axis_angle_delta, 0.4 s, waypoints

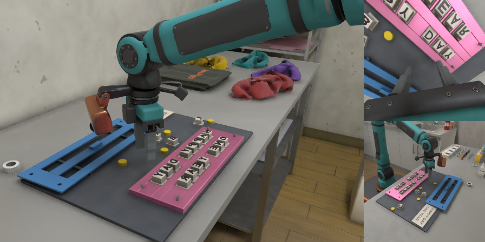R 608 72 72, -1 0 -100, -93 37 1, 54. Camera 116 527 437, 59 -70 -40, -75 -66 4

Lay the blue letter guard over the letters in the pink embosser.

position: 12.8 1.4 -0.2; rotation: 0.00 -0.01 -1.00 39.8
